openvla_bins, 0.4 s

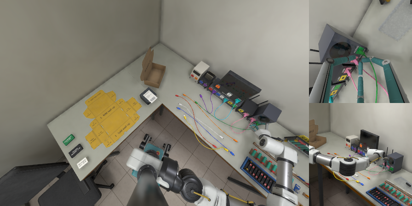R 838 184 850, 52 -24 82, -45 73 50, 14, tips 0 -25 201, 8 5 198, -5 3 196. Base. Camera 929, -1 -38 -93

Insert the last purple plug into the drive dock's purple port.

62 136 125 112 106 97 29 128 132 127 132 129 129 125 130 129 128 128 128
